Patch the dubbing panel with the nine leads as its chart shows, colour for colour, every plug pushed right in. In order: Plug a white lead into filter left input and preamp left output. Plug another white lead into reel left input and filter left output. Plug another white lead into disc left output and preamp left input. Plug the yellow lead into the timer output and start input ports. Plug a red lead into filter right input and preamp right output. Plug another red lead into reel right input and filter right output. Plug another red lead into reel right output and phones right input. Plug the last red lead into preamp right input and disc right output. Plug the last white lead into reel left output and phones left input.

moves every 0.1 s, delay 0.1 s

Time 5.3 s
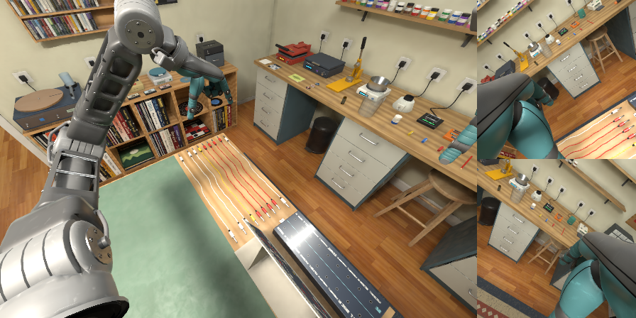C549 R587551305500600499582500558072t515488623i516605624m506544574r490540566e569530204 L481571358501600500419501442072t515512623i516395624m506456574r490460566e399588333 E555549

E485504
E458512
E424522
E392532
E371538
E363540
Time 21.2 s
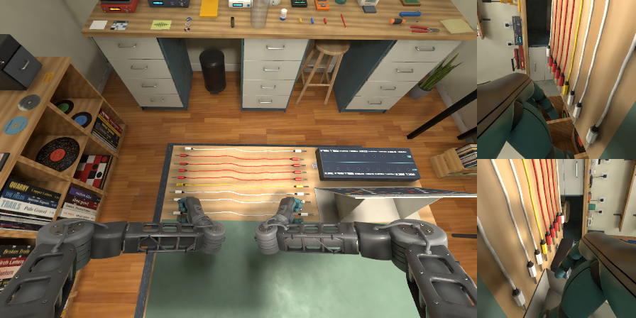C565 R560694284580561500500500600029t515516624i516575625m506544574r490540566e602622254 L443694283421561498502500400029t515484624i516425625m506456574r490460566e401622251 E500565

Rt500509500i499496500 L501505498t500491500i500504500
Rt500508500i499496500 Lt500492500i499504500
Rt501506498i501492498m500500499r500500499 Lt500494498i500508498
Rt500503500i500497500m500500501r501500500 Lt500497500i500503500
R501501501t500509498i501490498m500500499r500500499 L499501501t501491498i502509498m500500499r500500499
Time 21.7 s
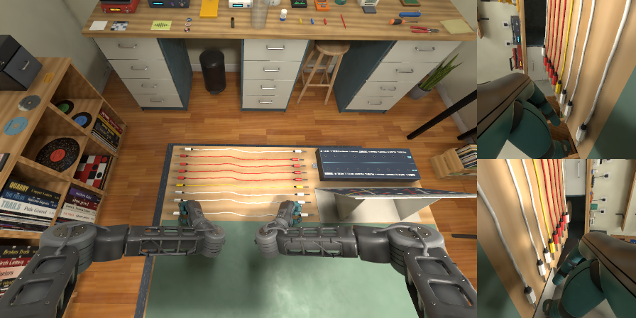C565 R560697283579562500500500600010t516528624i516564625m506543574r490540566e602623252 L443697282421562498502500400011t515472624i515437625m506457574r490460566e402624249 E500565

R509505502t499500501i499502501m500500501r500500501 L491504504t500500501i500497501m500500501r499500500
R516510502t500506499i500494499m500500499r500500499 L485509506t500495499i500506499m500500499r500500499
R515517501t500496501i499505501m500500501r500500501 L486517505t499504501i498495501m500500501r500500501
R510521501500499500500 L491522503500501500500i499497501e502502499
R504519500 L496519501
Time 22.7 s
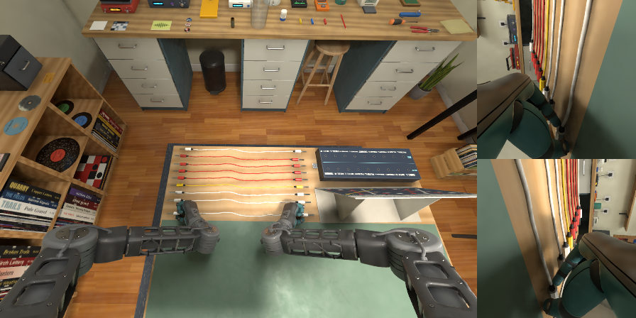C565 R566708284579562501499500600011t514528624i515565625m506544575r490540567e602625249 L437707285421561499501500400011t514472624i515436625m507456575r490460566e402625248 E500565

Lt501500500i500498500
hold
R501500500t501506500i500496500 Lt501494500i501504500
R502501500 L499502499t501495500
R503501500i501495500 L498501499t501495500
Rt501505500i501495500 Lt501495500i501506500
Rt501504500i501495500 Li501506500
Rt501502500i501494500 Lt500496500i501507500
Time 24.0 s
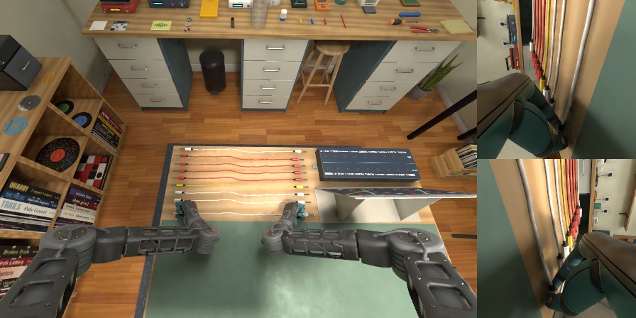C565 R566707284579562501499500600001t515535624i516558625m506544572r490540564e603625249 L437706284421562499501500400001t515465624i516442625m507456572r490459565e400625248 E500565

R488465509499498510500t501508498i501493498m500500497r500500497e517482505 L510467506495505491500t501492498i502508498m500500497r500500497
R484463515498498514500t501508497i501492497m500500497r500500497e517480505 L511465509493506487500t501491497i501509497m500500497
R482468522498498515500t501510496i502489496m500500497r500500497 L510469513492507486500t501489497i501512496m500500497r500500497
R482474526498498516500t501509497i501491497m500500497 L509474516492507486500t501487496i501514495m500500497
R482478527497498516500t501508498i501493498m500500497r500501497 L509478516492508485500t501489497i502511496m500500497r500499497
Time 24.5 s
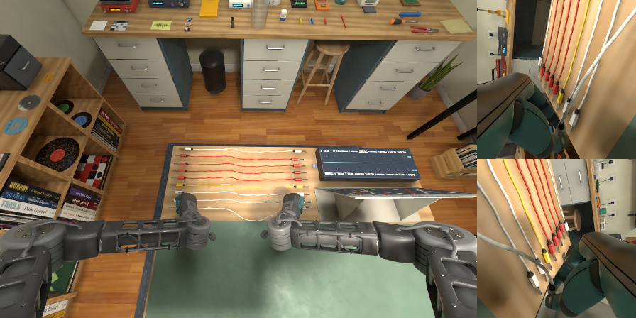C565 R559691289565576501496502600001t515535624i516559625m506544568r490540560e611615252 L442691288434575499491491401002t515465624i516441626m507456568r490460561e389615249 E500565

R482479528497498516500m500500497 L509479516492508485500t501492497i501508497m500500497r500499497
R482479528498498516500m500500497 L508480517492507485500t501491497i501509497m500500497e482476499
R483479528499498516500m500501498r500501499 L508480517492507485500i501508497r500499498
R483480528498497516500 L508480517492508485500t502490497i502510497m500499498r500499499
R483480528498497516500e505487506 L508480516492508485500t501492498i501508498r500498499
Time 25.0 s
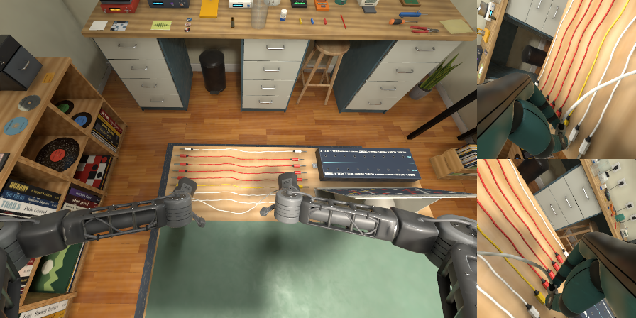C565 R548680304539592499491505599002t515535624i516559625m506544564r490541557e615609254 L448680297457590495473482406002t515465624i516441626m507456564r490458556e380602248 E500565

R483480528498498517500t501509497i501491497m500500499r500501499 L508480516492507485500t501490497i501510497
R482479529498498517500t502511497i502489497 L508480517492507485500t501488497i502512496
R482480528498498516500t501513496i502488496 L508480517492508485500t501486496i502514495
R482480528498497516500t501508498i501492498 L508480517492508485500t502485495i503516494
R483481528498497516500i501492497 L508481517492507485500t502483494i503518493
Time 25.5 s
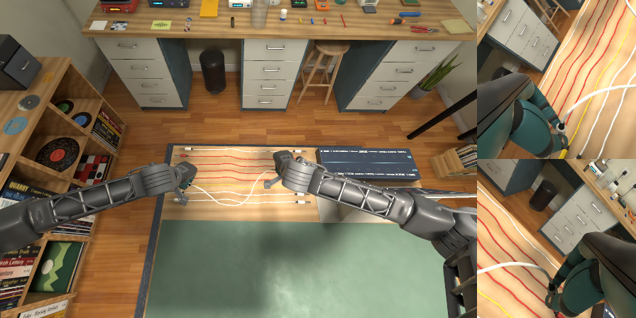C565 R537669319511599495485506599002t515535624i516559626m506545563r490543555e616603257 L453669305482597486454479414002t515465624i516441626m507455563r490457555e374594246 E500565

R483480528498498516500i501491497 L509481517492507485500t502485495i503516494
R483480528498498517500t502511497i502489496e495494508 L509481517492507485500t501491497i501510497
R483481528498498517500t501508498i501493498 L508481518492508485500t501492497i501508497
R483481528498498516500t501509497i501492497 L509481518492508484500
R482482528498498516500t501508497i501493497 L509482517492507485500t501492498
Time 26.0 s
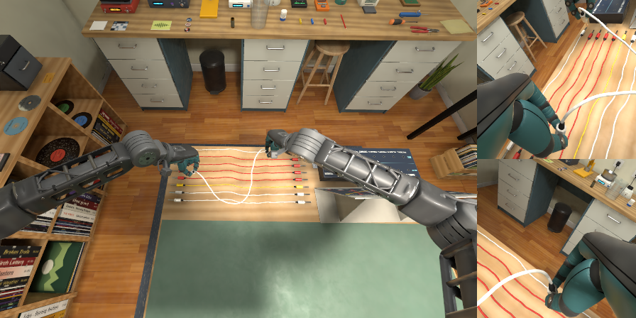C565 R526659334481598490479505598002t515535624i516559625m506545563r490543555e614601261 L458659314506596473437483425002t515465624i516441626m507455563r490457555e375591249 E500565

R483482528498497516500 L509482516492507485500
R483481528498497516500t501508498 L509482517492508485500
R482481528498498517500 L509481517492508485500
R483483527498498516500 L509482517492507485500t502490497i502509497e518505517
R486486522499499513500 L507485514494506488500e517505515
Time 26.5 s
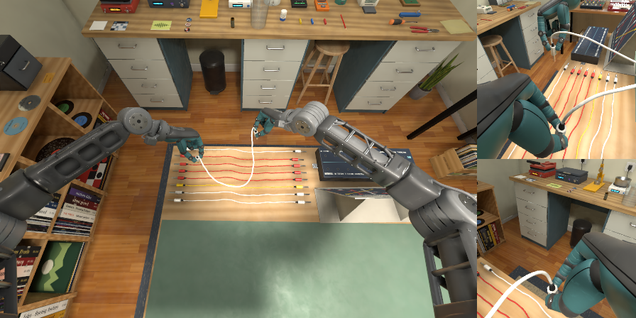C565 R515648349453587484473503596002t515535624i516559625m506545563r490543555e606602267 L464648323527586458423493437002t515465624i516441625m507455563r490457555e382594256 E500565

R489489517499499510500 L505488510495505491500e514505511
R494495509 L503495504497502495500t501492498i501508498
R498499503500500502500
L500500500500500500500
Li501509497
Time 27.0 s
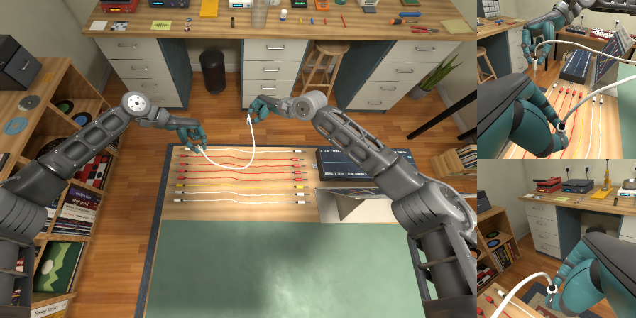C565 R510643357441579482471500596002t515535624i516559625m506545563r490543555e600603270 L466643327536579450418500442002t515465624i516441626m507455563r490457555e387596261 E500565

hold
hold
hold
hold
B500498500
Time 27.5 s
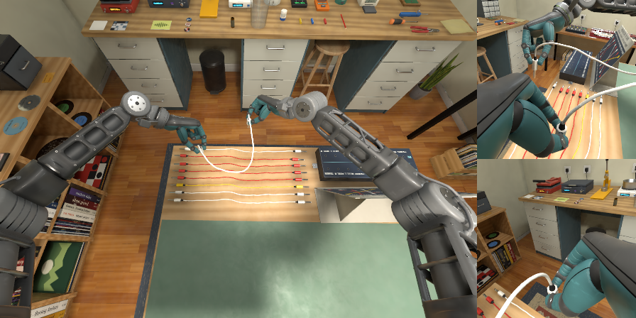C565 R510643356441579482471500596002t515535624i516559625m506545563r490543555e600603270 L467643327535579450418500442002t515466625i516441626m507455563r490457555e388596261 E500565

B500494498
B500487496
B499479493
R502499500 B499472491
B500465489
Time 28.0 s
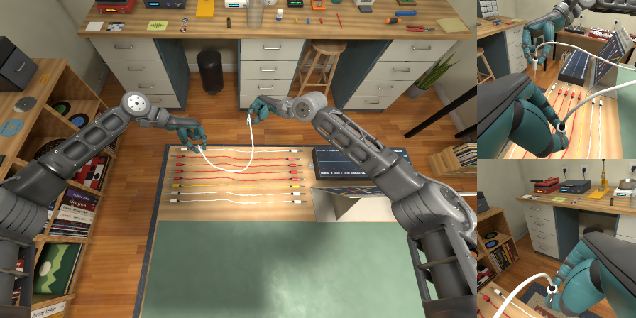C565 R510643357441579482471500596002t515535624i516559625m506545563r490543555e600603270 L466643328535579450418500442002t515466625i516441626m507455563r490457555e388596261 E500565

B501458487
B501451485
B501446483
B501441481
B503437480
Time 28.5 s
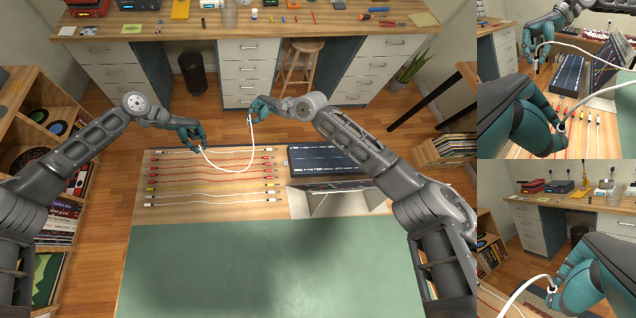C565 R510643356441579482471500596002t515535624i516559625m506545563r490543555e600603270 L466643327535579450418500442002t515466625i516441626m507455563r490457555e388596261 E500565

Lt502491497i501508498 B505434479
B505432478
B506430478
B508428478
B509428478
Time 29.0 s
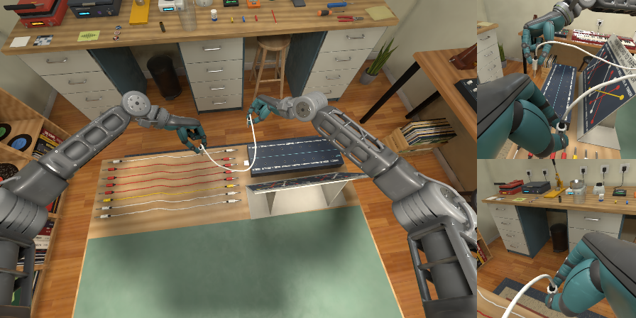C565 R510643356441579482471500596002t515535624i516559625m506545563r490543555e600603270 L466643327535579449418500442002t516465624i516440626m507455563r490457555e388596261 E500565

B510430477
B511432478
B512434479
L500500500 B512438480
Lt500492498 B512442481
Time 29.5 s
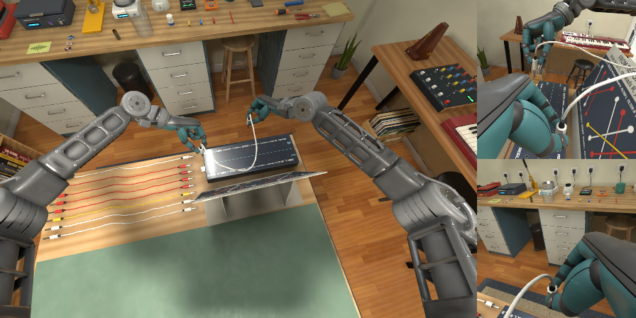C565 R510643356441579482471500596002t515535624i516559625m506545563r490543555e600603270 L467643327535579450418500443002t516465624i516440626m507455563r490457555e388596261 E500565

B512447483
B512452484
B511458486
B509465488
B508472491
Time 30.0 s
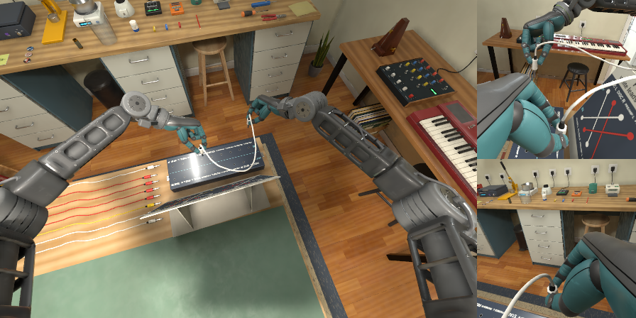C565 R510643357441579482471500596002t515535624i516559625m506545563r490543555e600603270 L467643327535579450418500443002t516465624i516440626m507455563r490457555e387596261 E500565

B506479493
B504486495
B502493498
hold
Rt502509497i501493498
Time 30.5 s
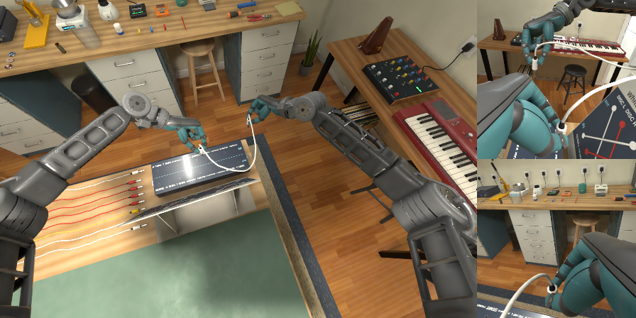C565 R510643356441579482471500596002t515535624i516559625m506545563r490543555e600603270 L467643327535579450418500443002t516465624i516440626m507455563r490457555e387596261 E500565

hold
hold
hold
hold
hold
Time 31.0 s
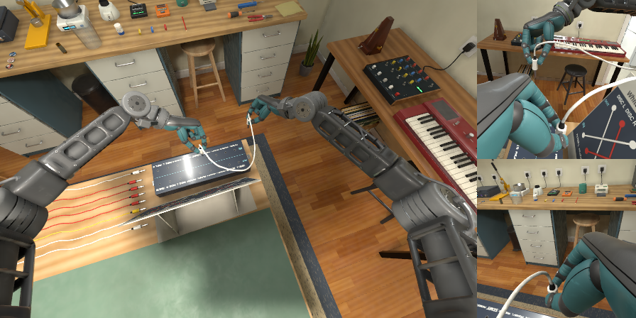C565 R510643356441579482471500596002t515535624i516560625m506545563r490543555e600603270 L467643327535579450418500442002t516465624i516440626m507455563r490457555e388596261 E500565

hold
R493509499499500500500 L505509504
R484520498 L511519507499500500500
R476530497498499501500 L517529510498499500500
R473537497498499501500 L520536513i501510496
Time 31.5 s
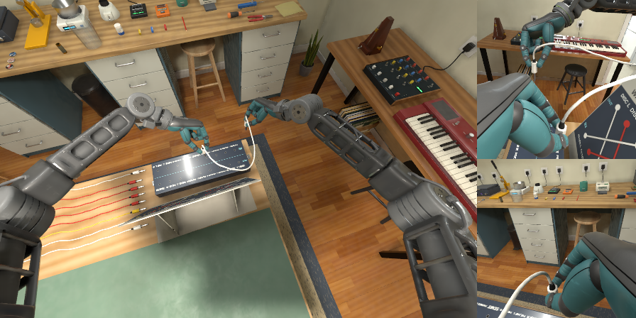C565 R506647356441579481471501596002t515535624i516560625m506545563r490543555e598605270 L469647329535578449418500443002t516465624i516440626m507455563r490457555e391598263 E500565

R475543498498499501500 L518543512499499500500
R482546498t500509498i501492498 L513545508499499500500t501489496i502512496
R490543499499500500500t501511497i502490497 L507543504t501487496i502513496e525514505
R496537499t501512496i502488496 L503537501t501485495i502515495e519511503
R499527501t502514495i503486495 L500527501t501484494i503517494
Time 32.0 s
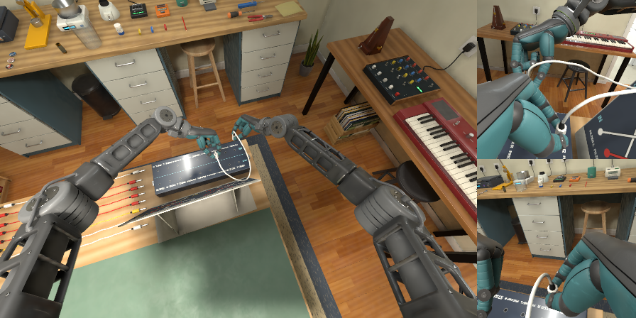C565 R496670354440577477469504595002t515536624i516560625m506545563r490543555e584614270 L477669334536577447419498441002t515465624i516441626m507455563r490457555e406607268 E500565

R500518500t502516494i502484494 L500518500t502482493i503518493
R500508500t502513495i502486495 L500508500t502485494i503516494
Rt501508497i501491497 L500502501t501491497i502510497
Rt501507498i501492498 Lt501492498i501508498
Lt501492498i501508497
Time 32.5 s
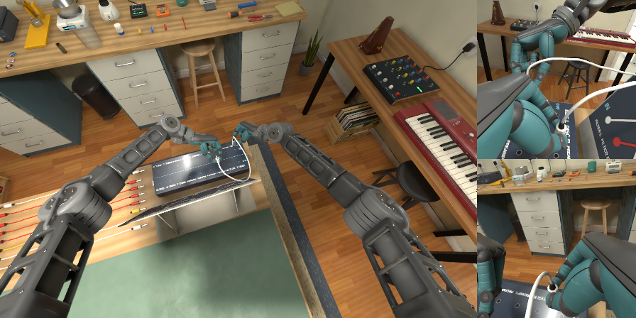C565 R495678354440577477469504595001t515536624i516560625m506545563r490543555e579617269 L477677334536577448419498441002t515465624i516441626m507455563r490457555e411610268 E500565

R501502500 L500501500
R502509500502500499500 L501509499501500499500
R503516499503500498500 L502517497501500498500
R502516498 L501516497
R501510500 L501510499
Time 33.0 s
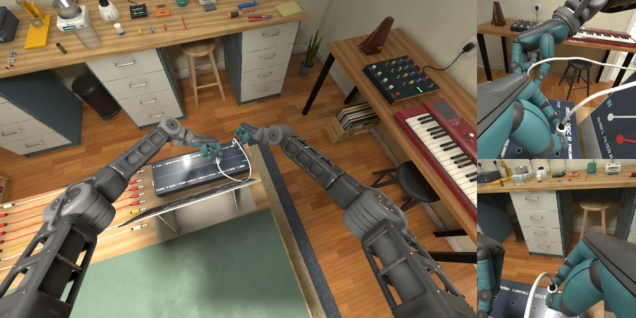C565 R496682354442579479469502595002t514535624i516560626m506545562r490543555e579618268 L477681334537577449419500441002t515465624i516441625m507455563r490457555e413612268 E500565

R499506502501500500500 L500506501501500500500
R500507501 L500506500
R500507499 L500507499
R500505500 L500506500
R500503500
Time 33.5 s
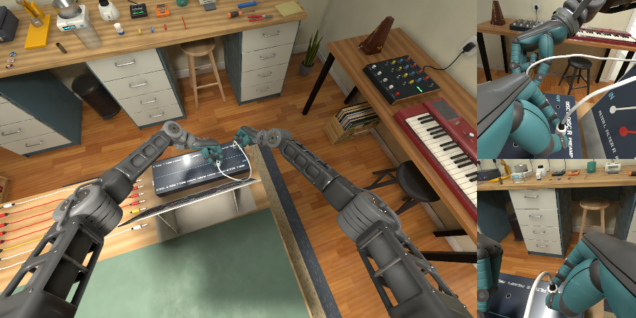C565 R497686354442579480469501595002t514535624i516560626m506545562r490543555e576620268 L477685333538577449419501441002t515465624i516441625m507455563r490457555e416613268 E500565

hold
hold
R500500500
Rt502510497i502491497m500500501r500500501 Lt501489497i501510497r500500501
R500501500t502515495i502486495 L500501500t502484495i502515495m500500501
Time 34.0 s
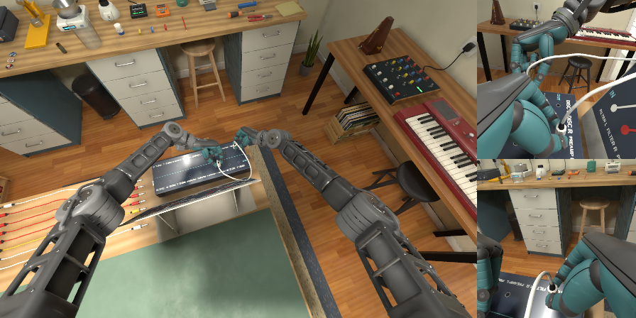C565 R497687354442579480469501595002t515535624i516560626m506545562r490543555e575620268 L477686334538577449419501441002t515465624i516441625m507455563r490457555e417614268 E500565

R500503500i502485495 L500502500t502484494
R500504499t502516495i502485495 L500504499i503516494
R501506499t502517494i503483494 L500506499i503517494
R501509499t502521492i504480492r500500499 L500508499
R501512498t502524490i504476490 L499510498t502483494i503518493m500500499r500500499
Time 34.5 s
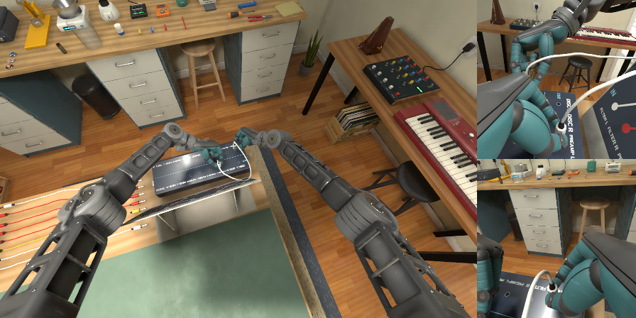C565 R496688354442579480469501595001t515536624i516559625m507545563r490543556e575620267 L477687334538577449419501441001t516464624i516441626m507455563r490457556e418614268 E500565

R501513497t502527488i504474488m500500499 L498512497t502479492i504521491
R501513497t503530486i503471485 L499512497t502476490i504524489
R501515497t503533484i503468483 L499514497t501473488i501527487
R502518496t503533484i505469483 L499514495t502471486i498530484
R503516495 L499514495t504468484i503534481
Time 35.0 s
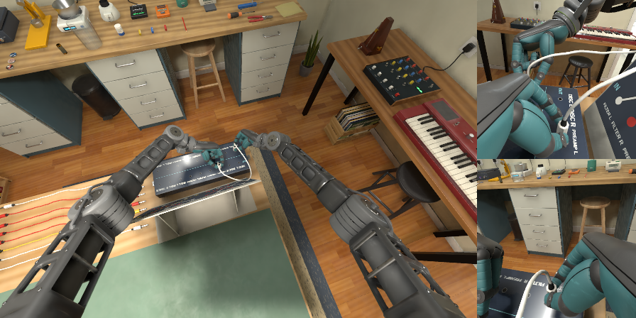C565 R497692354442579480469501595001t517535624i516557625m507545562r490543555e572622267 L477691334538577449419501441000t516463623i520441626m507455562r490457555e423615268 E500565

R502514495 L497512495i505533482
Lt504468484
L497509495i506533482
R502509495 L498505496
R501504496e503498502 L499502497
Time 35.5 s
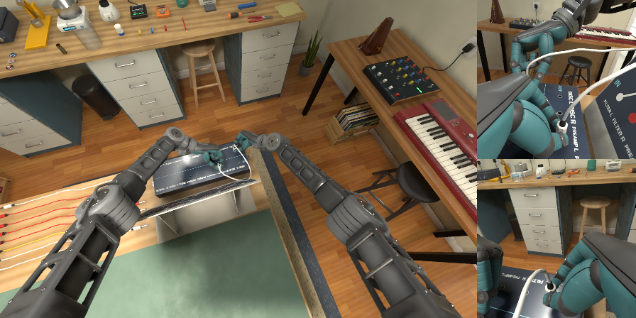C565 R497693354441578481469500595001t518535624i517557625m507545562r490543555e570622266 L477693333539577449419502442000t517464624i516442625m507455562r490457555e425615269 E500565

R500502498e502496503 L500499499
R500501499 L500498500
R500501499
R500501499 Lt504475489i505527487
Lt503482494i503520492m500499499
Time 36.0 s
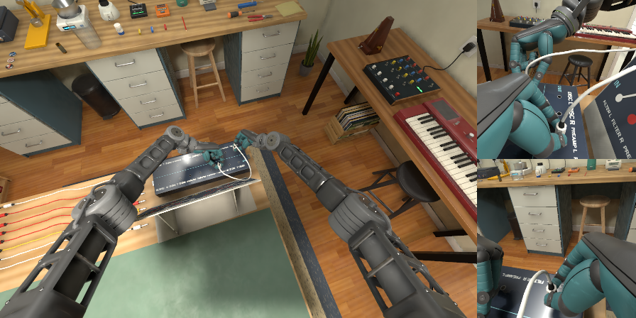C565 R496692354442579480469501595001t516535624i517557625m507545562r490543555e571621268 L477692333538577449419501441000t515464624i516442625m507455562r490457555e424615269 E500565

hold
Lt504477491i505525489
R501502499 Lt503483494i503518493
R502504498 Lt504481493i504520492m500501501
R502507498 Lt504478491i504523490
R502510498 Lt505475489i505526488
